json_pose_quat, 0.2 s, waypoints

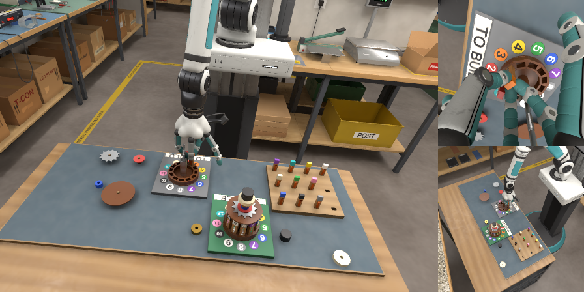R 432 -102 87, 0 0 -100, 84 -54 0, 7, tips 0 -12 147, 89 -29 145, 6 8 147, -7 10 146, -94 -31 144. Base. Camera 1102 -19 639, -80 0 -60, -6 99 8
{"arm": {"position": [0.432, -0.102, 0.087], "rotation": [0.001, 0.878, 0.479, 0.001], "gripper": 0.007, "thumb": [0.000, -0.012, 0.147], "index": [0.089, -0.029, 0.145], "middle": [0.006, 0.008, 0.147], "ring": [-0.007, 0.010, 0.146], "little": [-0.094, -0.031, 0.144]}, "base": [0.000, 0.000, 0.000]}

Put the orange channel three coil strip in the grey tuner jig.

{"arm": {"position": [0.433, -0.101, 0.086], "gripper": 0.008, "thumb": [0.000, -0.012, 0.146], "index": [0.090, -0.029, 0.145], "middle": [0.007, 0.009, 0.147], "little": [-0.096, -0.031, 0.143]}}
